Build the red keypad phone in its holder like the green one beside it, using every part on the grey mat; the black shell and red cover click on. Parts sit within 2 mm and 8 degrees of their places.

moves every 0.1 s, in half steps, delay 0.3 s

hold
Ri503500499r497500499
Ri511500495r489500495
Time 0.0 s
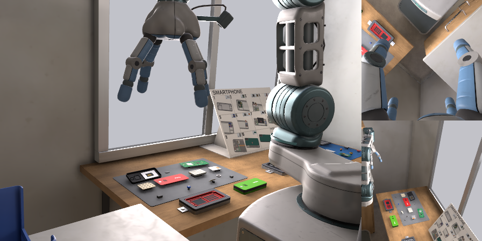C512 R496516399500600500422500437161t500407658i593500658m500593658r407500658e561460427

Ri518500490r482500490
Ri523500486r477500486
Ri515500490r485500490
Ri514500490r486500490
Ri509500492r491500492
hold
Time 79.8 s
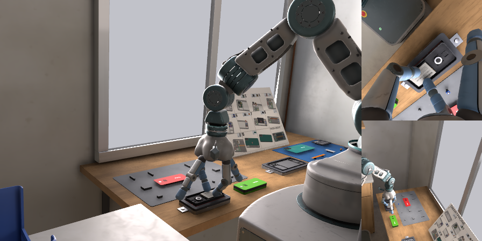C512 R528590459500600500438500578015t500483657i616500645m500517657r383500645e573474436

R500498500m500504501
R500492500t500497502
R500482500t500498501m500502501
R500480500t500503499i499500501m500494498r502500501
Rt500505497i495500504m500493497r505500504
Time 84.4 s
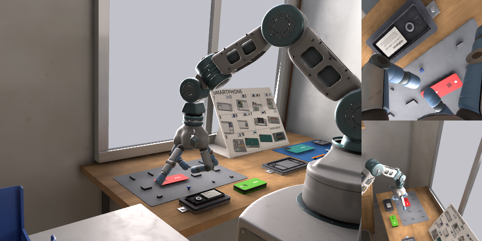C512 R512589475500600500428500569015t500484627i624500638m500517627r377500638e562480447

R498534500e491514505
R502528500
R502518500
R500512500
hold
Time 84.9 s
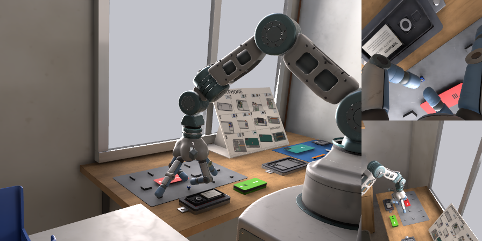C512 R512599475500600500428500569014t500484628i624500638m500517627r376500638e559486449

hold
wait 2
Rt500505500m500495500
hold
Rt500505500m500495500
Rt500505500m500495500
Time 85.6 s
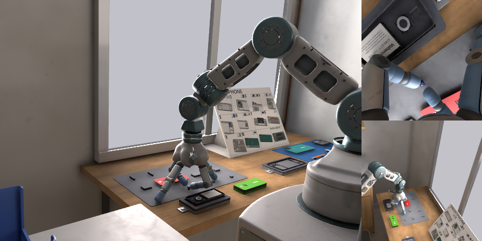C512 R512601475500600500428500569014t500484628i624500638m500517627r375500638e558486449

Rt500505500m500495500
Rt500505500m500495500
Rt500501498m500499498r501500501
Ri498500502m500498497r504500504
Ri497500503r505500505
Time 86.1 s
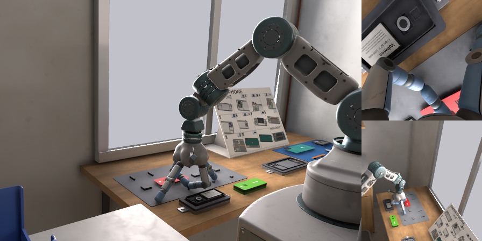C512 R512601475500600500428500569000t500491628i624500638m500511628r375500638e558486449

Rt500501499i496500503
Ri496500503r503500503
R500498500
R500492500i494500505
R501476492i496500504
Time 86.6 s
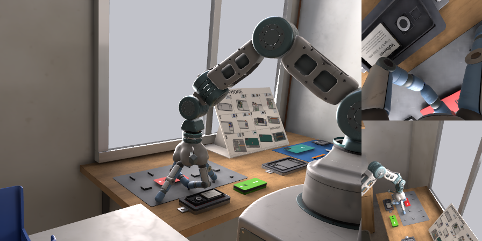C512 R512600475500600500428500569001t500491627i623500639m500511628r377500640e558486449

R501452478500502500500
R505450453500506500500i497500502r501500501
R506470429500510500500i499500500
R506492413500514500500
R505504409500514500500t500501499i499500501
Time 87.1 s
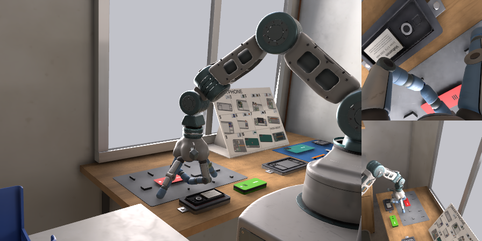C512 R513593472500600500429500570000t500491628i618500643m500511628r380500641e562480445

R507506423500512500500e506492461
R506506447498508500500e507500473
R503504471
hold
hold
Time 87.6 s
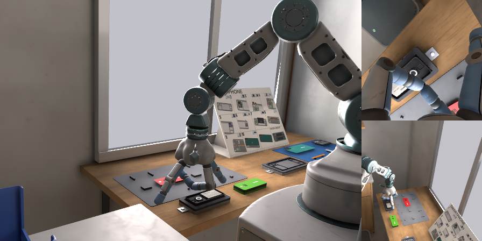C512 R515592451500600501437499578000t500491628i616500645m500510628r380500642e564476434

R500500500
hold
R500512500
R500532500
R500536500
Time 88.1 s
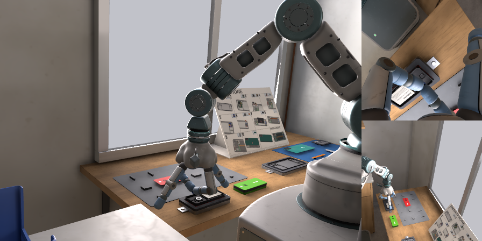C512 R515592448500600500438500578000t500491628i616500645m500510628r380500642e565477434

R500522500
R502508500500502500500
hold
R500502500500500500500
hold
